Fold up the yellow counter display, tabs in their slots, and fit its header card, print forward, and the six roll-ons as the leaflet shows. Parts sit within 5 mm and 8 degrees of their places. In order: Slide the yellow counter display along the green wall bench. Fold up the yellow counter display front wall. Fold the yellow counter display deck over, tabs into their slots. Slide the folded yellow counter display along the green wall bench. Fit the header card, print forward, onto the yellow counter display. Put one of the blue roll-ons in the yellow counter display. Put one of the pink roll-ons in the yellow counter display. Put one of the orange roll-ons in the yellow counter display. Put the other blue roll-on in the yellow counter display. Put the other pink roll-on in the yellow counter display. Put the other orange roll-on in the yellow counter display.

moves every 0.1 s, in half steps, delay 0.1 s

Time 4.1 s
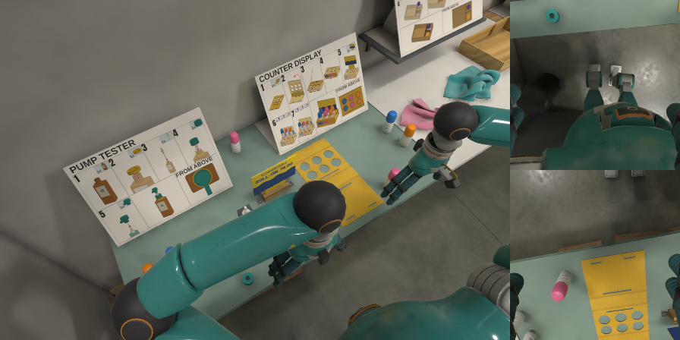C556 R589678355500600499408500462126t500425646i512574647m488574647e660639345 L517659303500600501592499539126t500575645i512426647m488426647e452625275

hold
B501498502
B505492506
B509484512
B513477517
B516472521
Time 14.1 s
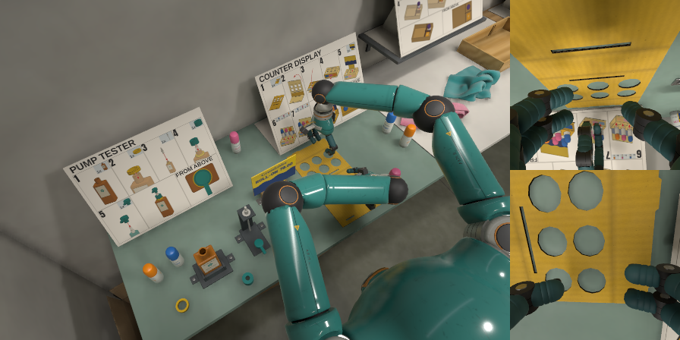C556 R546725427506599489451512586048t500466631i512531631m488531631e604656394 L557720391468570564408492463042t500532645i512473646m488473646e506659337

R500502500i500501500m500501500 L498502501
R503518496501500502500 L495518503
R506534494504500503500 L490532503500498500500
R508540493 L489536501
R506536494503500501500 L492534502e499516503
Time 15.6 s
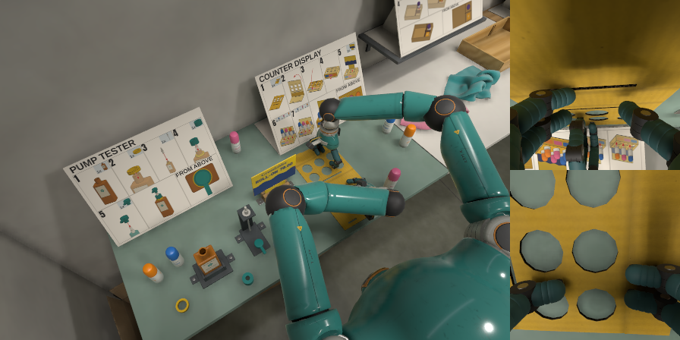C556 R551738422504600493450507586047t500467630i512532630m488531630e613657396 L559731388468569565408494462040t500530645i512475645m488471646e508666338

R530508475i500499502e525490500 L525508475i500493502
R523508483 L519506481i500492502
R515508490i500498501 L512500489i500492502
R507506496 L506492494i500491502
R497490511496500497500 L502486499
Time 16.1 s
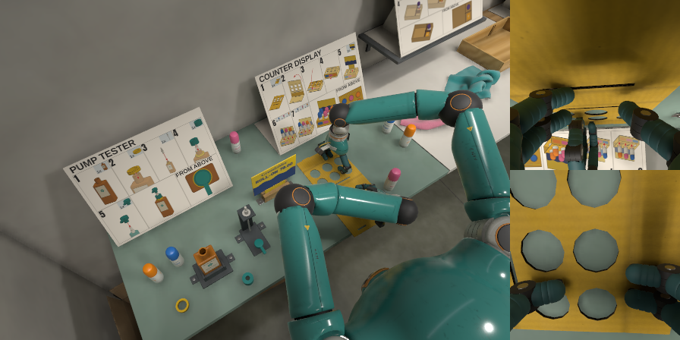C556 R557737416503600494450507586047t500467630i512532631m488532631e620654396 L565731382468570564408493462041t500530645i512473647m488471646e513666339

R487474526494500497500 L498482501i500498500
R470472546495500496500 L498488501i500503499
R464484556495500496500i500500499m500500499 Li500505498
R477494537 Li500504499
R492498514
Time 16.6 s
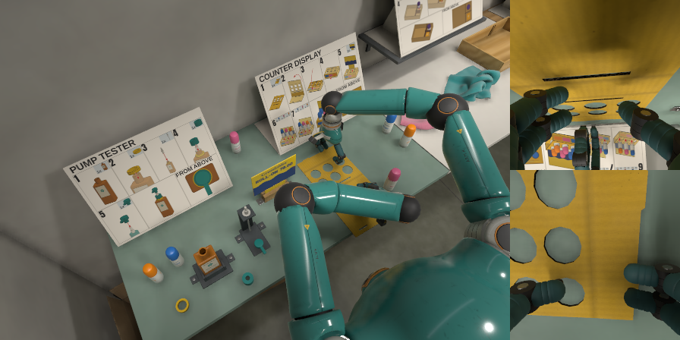C556 R552733425506599489450512586047t500467630i512531631m488531631e611657396 L565728382468570564408493462043t500530645i512469647m488471646e513665339

hold
hold
R497514504500502500500 L496506505
R495528507 L493512508
R497532506500502500500 L494516506
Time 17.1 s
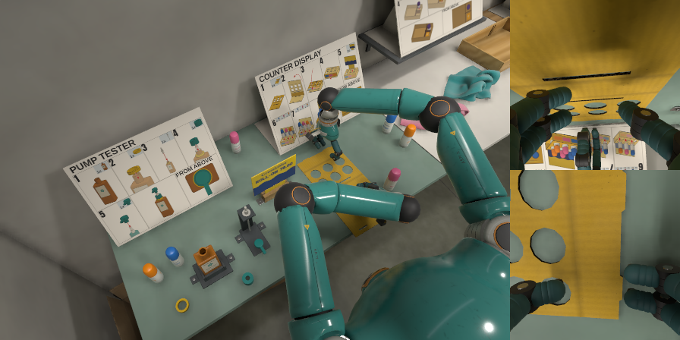C556 R551734427506599489451513586047t500467630i512531630m488531630e609659396 L565729383468570564408493462042t500530645i512471647m488471646e513665339

R498524501e496506500 L496516502
R504514491 L500516500
R509508484 L499520498
R513508482i500501501m500500501 L497520499
R515506481 L496520500
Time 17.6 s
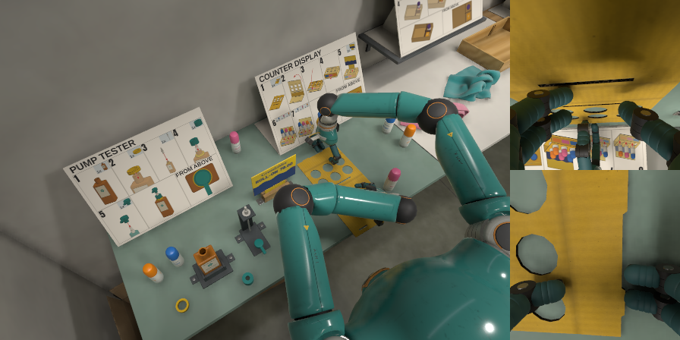C556 R551738426506599490451512587047t500467630i512531630m488532630e609660396 L564731384469569565408494462041t500530645i512473645m488471646e512667339

R511496483 L494518501i500497502
R510484485m500494501 L493518504
R508470489500500500500i500495500m500490500 Li500496503
R508462489i500492498m500488498 L491518505
R511458483504500503500i500491498m500486497e524466494 Li500495504
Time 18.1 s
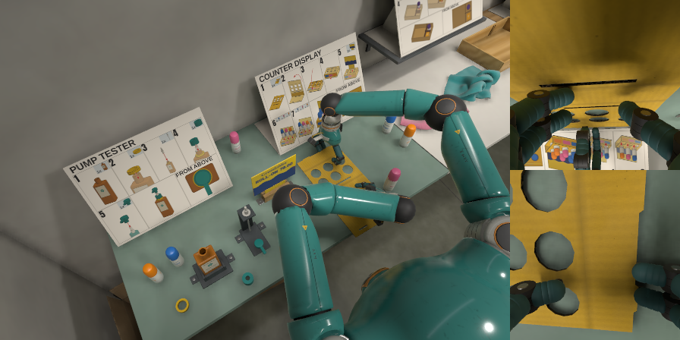C556 R552734424505599491451510587055t500467630i512538633m488540633e613656396 L564731384470570565407495463040t500530645i512474644m488471646e512667339

R514456479507500505500i500489497m500484496e540458490 Li500494504
R517456473510500506500i500488496m500482495e546458489 Li500493505
R514456479516500509500t500500501i500497499m500495499 Li500492505
R512460480516500509500i500502501m500504501
R513466482514500508500i500504501 Li500490504
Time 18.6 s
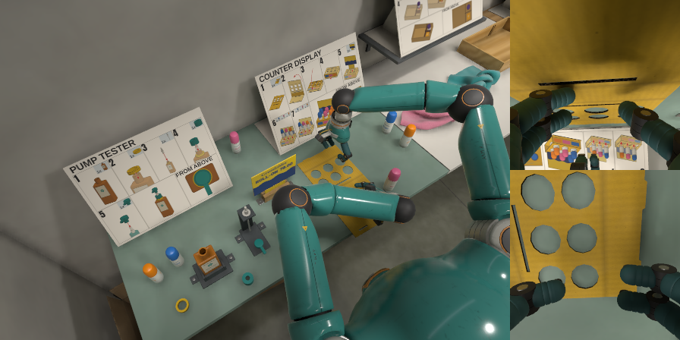C556 R555722419499600501451499587042t500467630i512528629m488525629e623646393 L564731384470569565407495463040t500530645i512475646m488471646e511667339

R500486500500500500500t500500499
R487512523484500491500 Li500489504
R479530537476500486500m500501500 Li500488504
R478536539476500486500
R477540537477500487500 Li500487504
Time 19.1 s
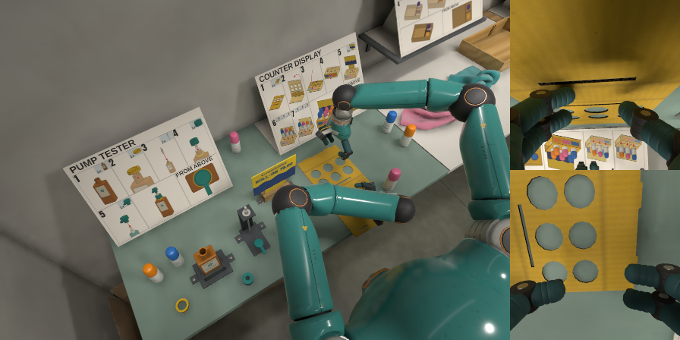C556 R555720420502600497451504587047t500467630i512531631m488530630e620647393 L564731384470570565407495463040t500530645i512474646m488471646e511667339

R479546537477500487500 L493520504i500486504
R484560529483500489500
R490564519487500493500 Li500485503
R495542512494500497500e469532497
Li500485503
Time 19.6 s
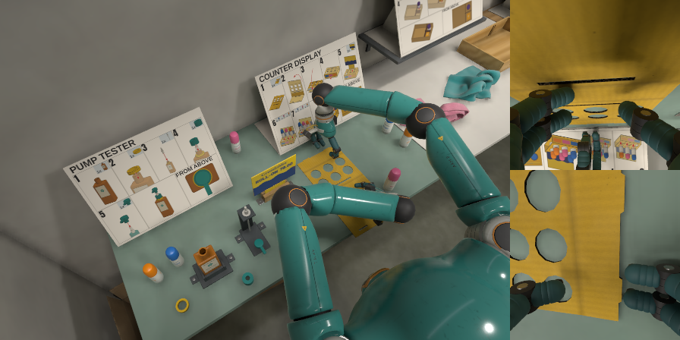C556 R550734427512597478452525584047t500467629i512531631m488531630e601664395 L564731384470570565407495463040t500530645i512474646m488471646e511667339

Li500484504
hold
Li500484504
hold
R500504504 Li500483504
R499504507
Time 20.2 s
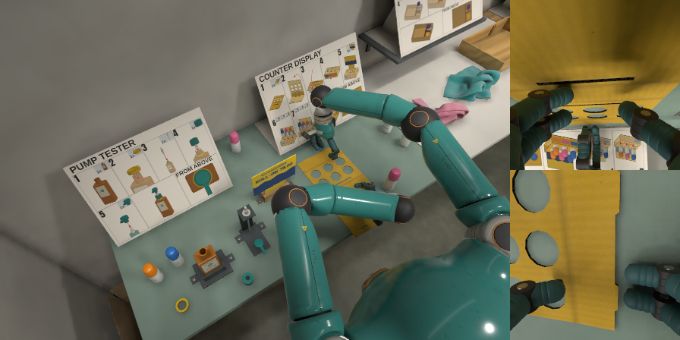C556 R550735428512597478452525584047t500467629i512531631m488531630e599665394 L564731384470570565407495463041t500530645i512473646m488471646e511667339

hold
Li500482503
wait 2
R503514501513500507500 Li500481503
R505524497524500514500
R508518489517502511500 Li500481504
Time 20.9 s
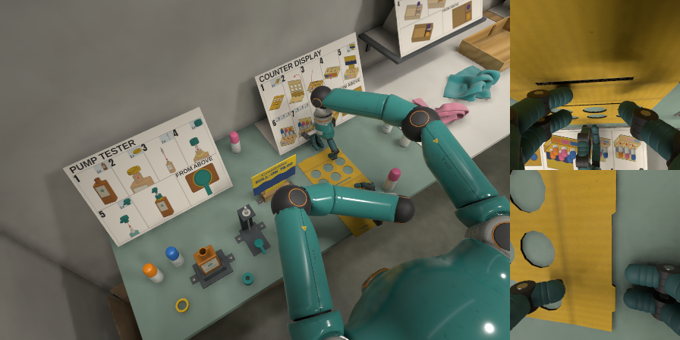C556 R550737428511598482452521585047t500467629i512531631m488531630e601664395 L564731384470570565407495463041t500530645i512472646m488471646e511667339

R511512483
R513510482i500500501m500501501
R514506483497500499500
R511496487e511488499 Li500480503
R510484490m500494500e507482496 Le510500501
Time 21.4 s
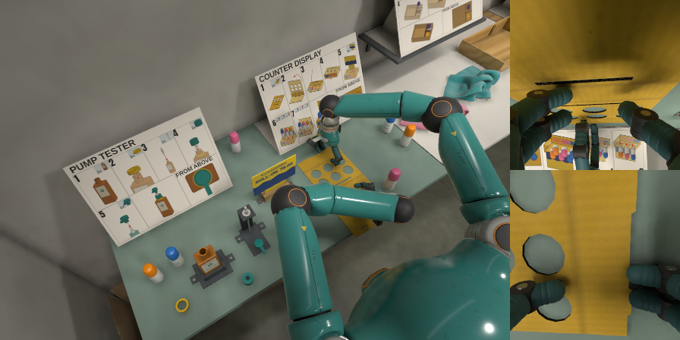C556 R552738425505599491452510587051t500467629i512534631m488536631e611659396 L564731384470570565407495463041t500530645i512472646m488471646e511667339

R507472492499500498500i500495499m500491499
R508464489500500500500i500493499m500489499 Li500480504
R510460485504500503500i500492498m500487498
R514456479507500505500i500490498m500485497
R516458475511500508500i500490497
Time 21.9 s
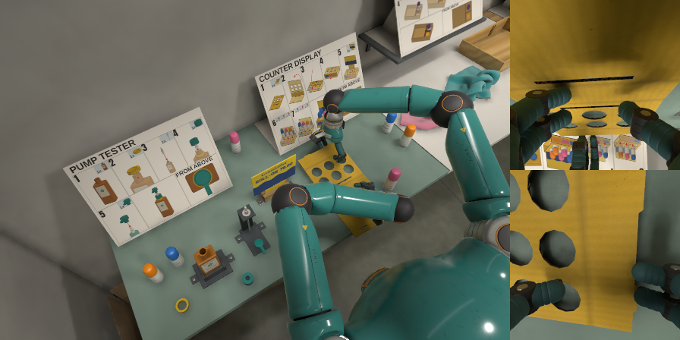C556 R553729423504600493452507587054t500467630i512537633m488539633e615652395 L564731384470570565407495463042t500530645i512470647m488471646e511665339

R511456483515500510500i500499499m500499499
R513460482516500509500i500502500m500504500e543460483 Li500484502
R514468483515500508500i500503501m500505501
R503488501500500500500 Li500485502
R487512523484500491500
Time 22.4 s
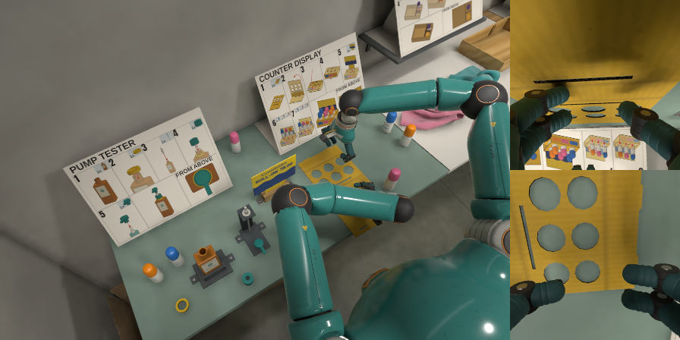C556 R557718417496600508452491587046t500467629i512530630m488530630e628642391 L563731384470569565408495462043t500530645i512469647m488471646e511666339

R479530537476500486500 Li500486502
R478538539476500486500 Li500486502
R478540539476500486500
R479546537477500487500 Li500487502
R485558526481500490500
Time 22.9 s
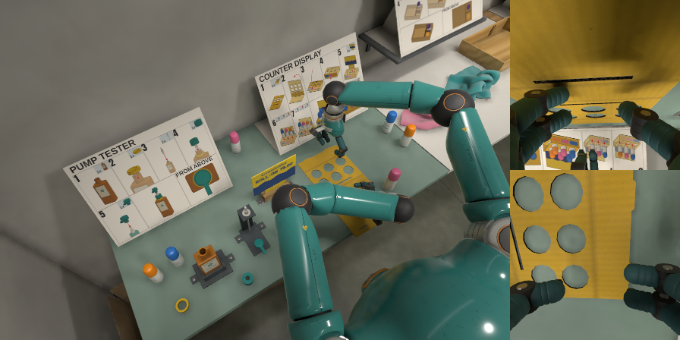C556 R553725424507599488452514587047t500467629i512531631m488531631e611653394 L564731384470569565408495462043t500530645i512469647m488471646e511666339

R490564519487500493500 Li500488502
R495544512495500496500
R498516505499500498500 Li500489502
hold
hold
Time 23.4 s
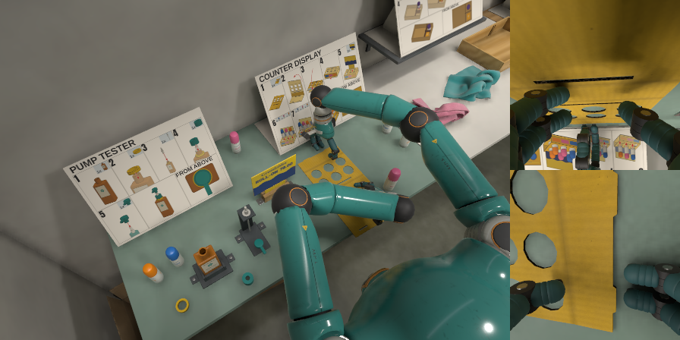C556 R550736428512597477453526584047t500467629i512531631m488531631e599666394 L564731384470569565408495462043t500530645i512469647m488471646e511666339

R504514503514502508500e535472506 Li500490502
R509524500526502513500
R510516490517500511500
R511512483i500501500 Li500491502
R513510482
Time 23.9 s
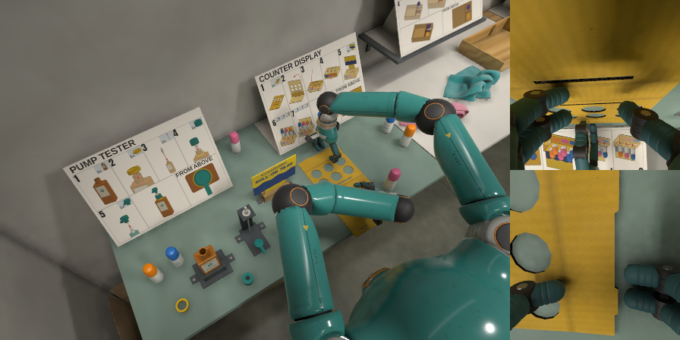C556 R551738427506599490452512587047t500467629i512531630m488531630e608659396 L564731385469569565408495462043t500530645i512469647m488471646e511666339

R513506482 Li500492503
R512496484
R509484488i500498500
R506472490499500498500m500492499 Li500492503
R506462490503500501500i500494499m500489498 Li500492503
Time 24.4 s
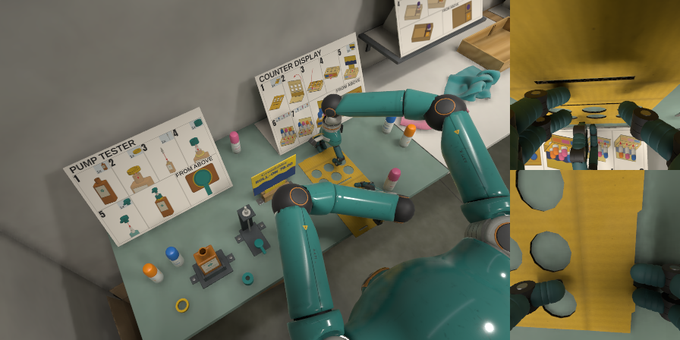C556 R553736424505599490452511587053t500467629i512536632m488539632e612656396 L564731385470569565407495462042t500530645i512470646m488471646e511666339

R510458485505500504500i500492499m500487498
R512456480507500505500i500491498m500486497e535460490 Li500493503
R515458474510500506500i500490498m500484497e536456487
R516460471513500507500i500489497m500483496
R520464469513500507500i500488496m500482495
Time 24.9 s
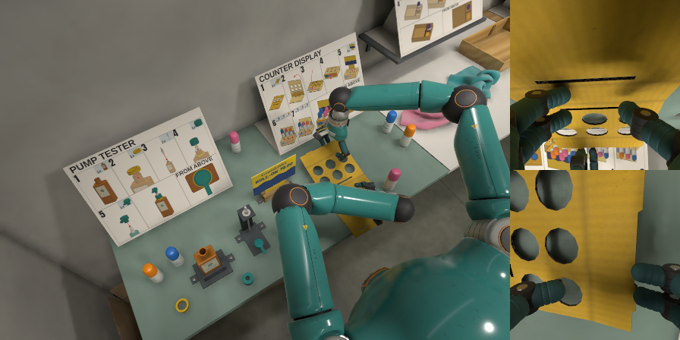C556 R554724422500600499452501588054t500467629i512537632m488539632e620647393 L564731384470570565407495463042t500530645i512470646m488471646e511666339

R519472472513500507500m500481495 Li500493503
R507494492499500498500i500501500m500479494
R494518515482500487500i500505502m500478494
R486536528473502483500m500479493
R483544532473502483500m500481494 Li500494503
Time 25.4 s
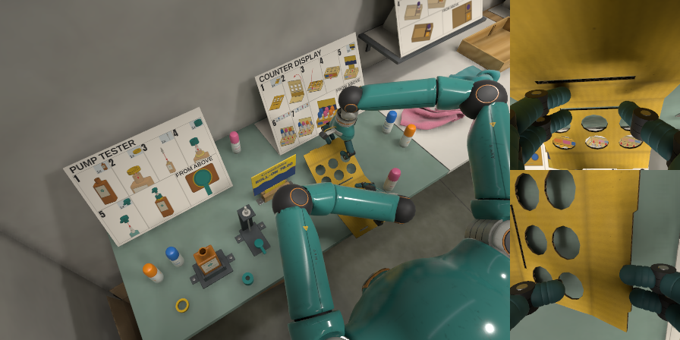C556 R556718420498600504451496587047t500467629i512528630m488534631e624643392 L564731384470570565407495463042t500530645i512470646m488471646e511666339

R481548533474500485500
R483550532474500487500
R487562526478500489500m500492498
R491566516484500491500m500497500
R495546507m500501501
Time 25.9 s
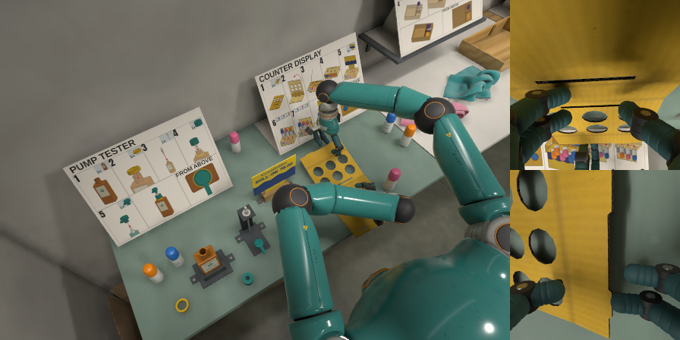C556 R551730427510598481453522586041t500467629i512531631m488519626e604660395 L564731384470570565407495463042t500530645i512470646m488471646e511666339

Rm500503502
Rm500505502
Rm500509503 Li500495503
Rm500509502
R501504502t500504500i500495500m500497502
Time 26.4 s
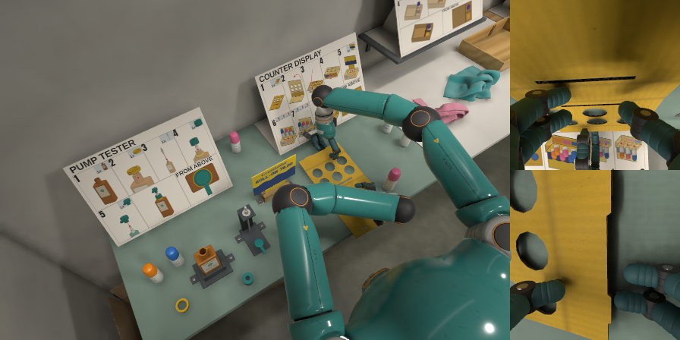C556 R551736428512597477453526585042t500467629i512531631m488523629e600665395 L564731384470570565407495463042t500530645i512471646m488471646e511666339

R507506492497500499500t500511500i500489500m500496501e507490501
R512506484499502498500i500495500
R514500479509502504500t500504500i500495500m500496500
R514496479520500512500t500501500i500499499m500499499 Li500495503
R506492490527500517500i500499500
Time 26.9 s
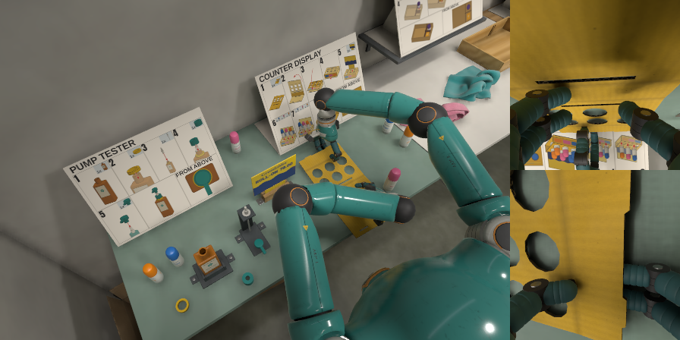C556 R553736425512597480454524586030t500477629i512524631m488524631e605661395 L564731384470570565407495463042t500530645i512471647m488471646e512665339

R500494500530500518500t500501501
R497498504527500517500t500499501i500496499m500496499
R497500504521500514500t500505498i500491496m500491496e533474493
R497500504520500512500t500510496i500487494m500487494
R497500504520500512500
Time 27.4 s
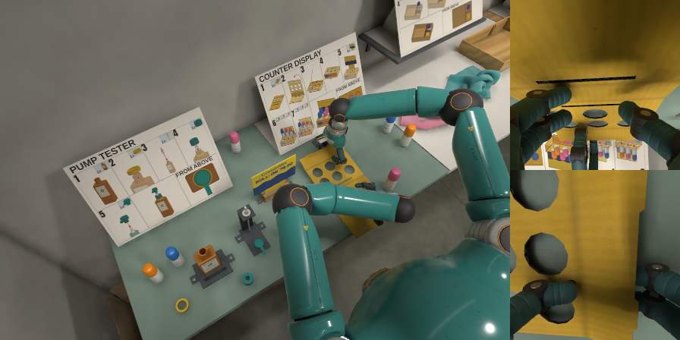C556 R554734424498600504453495588028t500478627i512523631m488523631e619651395 L564731384470570565407495463042t500530645i512471647m488471646e511666339

R501500502520500512500t500506499i500491496m500491496
R501500502520500512500t500502502i500493497m500493497
R500500500519500510500t500500504i500495498m500494498
R500502500519500510500t500499504i500496499m500496499
R503500496521498514500t500498504i500498499m500497499
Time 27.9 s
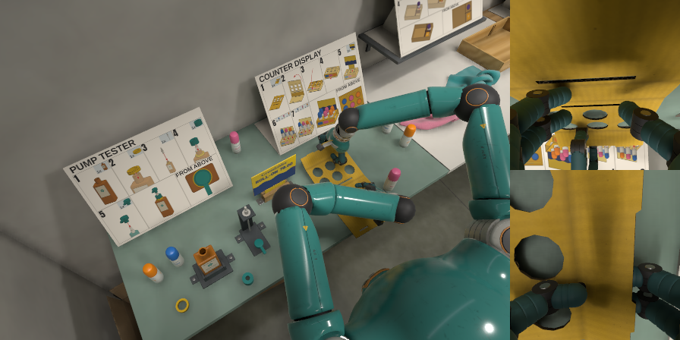C556 R553733424489597521454476586016t500485623i512518630m488519630e625646393 L564731384470570565407495463042t500530645i512471647m488471646e511666339

R505500493524498514500t500497504m500498499
R509500488526500515500t500496504i500499499m500499499e520484491
R509502484526500513500t500495504i500499499 Li500495502
R512504480522500511500t500494504i500499499m500499499
R514506479514500508500t500496503i500495499m500495499
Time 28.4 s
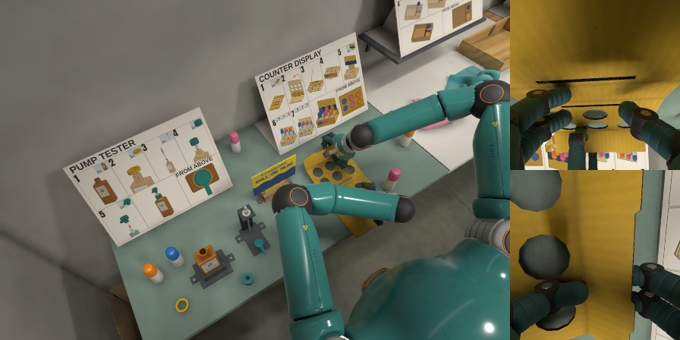C556 R554731423477587543458451577018t500486626i512521632m488521631e631643391 L564731384470570565407495463042t500530645i512471647m488471646e511666339

R514510476t500496503
R514512476499500498500
R513512482489500492500e505504502
R510510485480500488500i500495498e502510504
R508510489476500486500t500499500
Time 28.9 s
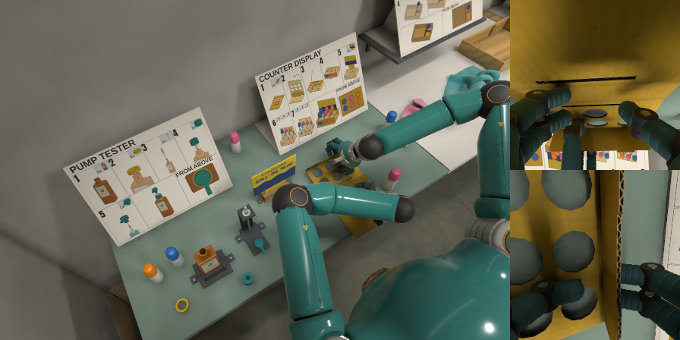C556 R557732418474585546459447575021t500483629i512521632m488521632e635643391 L564731384470570565407495463042t500530645i512471646m488471646e511666339

R509510488475500484500t500497500i500499498m500500498
R510510485473502483500
R513512482469500480500i500498497m500498497 Li500496503
R513514482466500480500i500496497m500496497
R510514485469500480500i500495496m500495497
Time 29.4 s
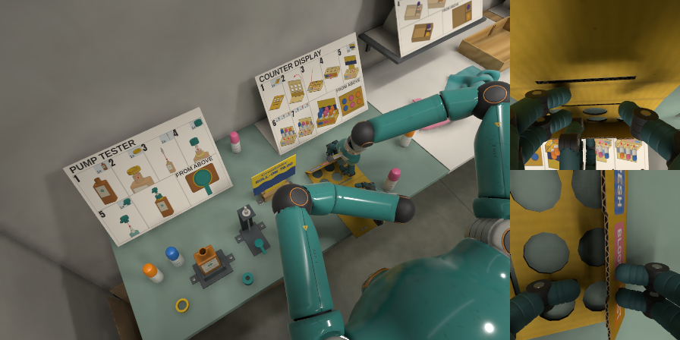C556 R559734413488597522454474585028t500479629i512524632m488524631e633644392 L564731384470570565407495463042t500530645i512471646m488471646e511666339

R507512492480500488500i500495497m500495498
Ri500495498m500495499
R502506499496500497500i500496500
hold
Ri500499501
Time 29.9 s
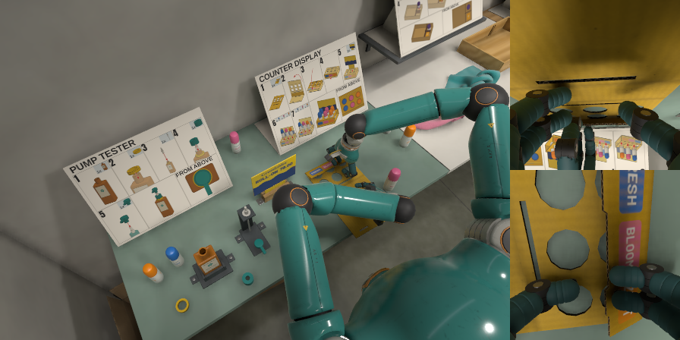C556 R561735411495600508453491588024t500479629i512519628m488521629e630647393 L564731384470570565407495463042t500530645i512471646m488471646e511666339

R501504502m500498501
Ri500500501
R502508499i500500501
R503516496i500501501m500499501
R504520495i500501501m500499501
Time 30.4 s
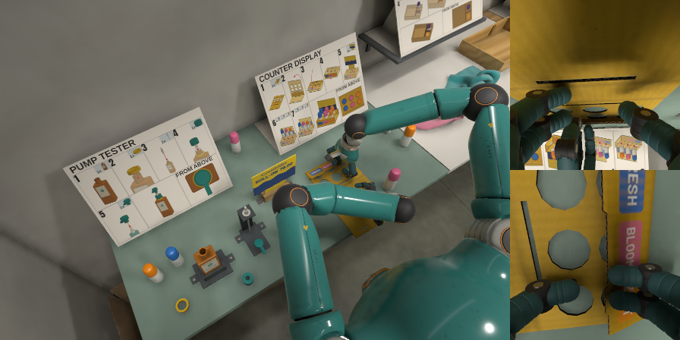C556 R561735410496600507453491588023t500479629i512518630m488519630e630647393 L564731384470570565407495463042t500530645i512471647m488471646e511666339

Ri500501501
R498502505496500497500i500501501m500499501
R489484522489500492500
R482470535483500489500i500501500m500501501
R481466533480500488500e455502502
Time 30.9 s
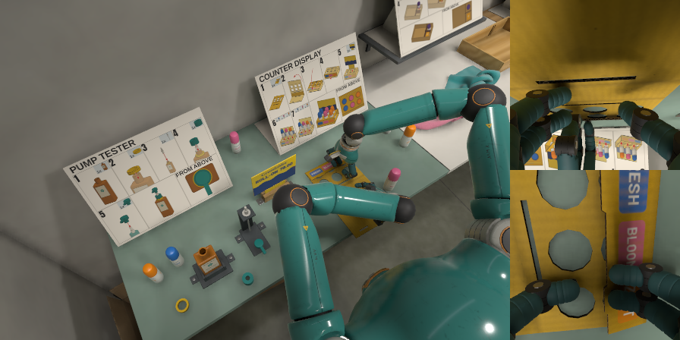C556 R561736410497600506452493588022t500479629i512519631m488518630e628648393 L564731384470570565407495463042t500530645i512471647m488471646e511666339

R485470526480500488500m500502501 L493520504
R485476526477500487500m500502500 L496520502
R484484529476500486500 L497514499
R482494530479500486500 L491500496
R486498524484500491500 L485484494
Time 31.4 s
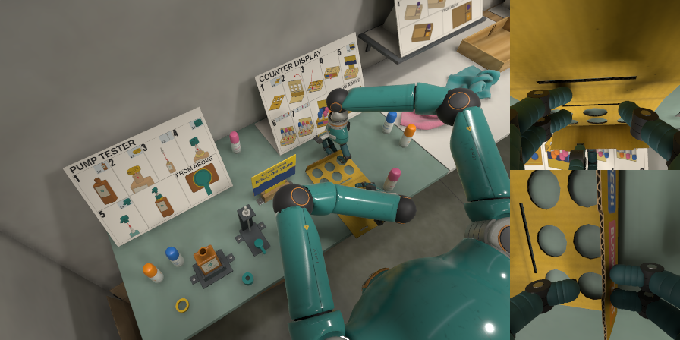C556 R557727418509598484453519586024t500479629i512520631m488520631e615651394 L564731384470570565407495462041t500530645i512471647m488471646e512666339

R493500513491500496500 L485472492
L489468492i500502498
Li500504498
hold
Li500502499
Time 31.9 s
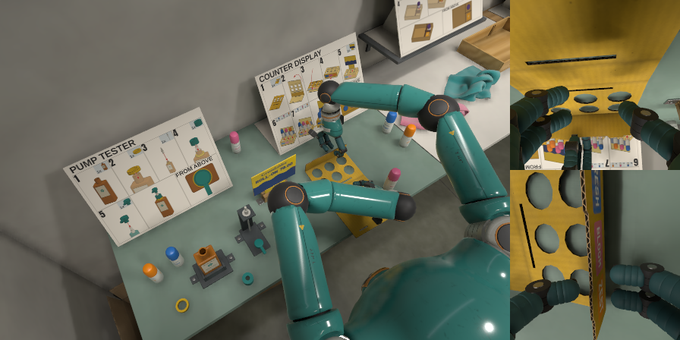C556 R555727421513596475454528584024t500479629i512520631m488520631e607656394 L561725382468570564408493462043t500530645i512469648m488471646e509662338

R500502500 L500500500
hold
hold
R501500497
R500500496
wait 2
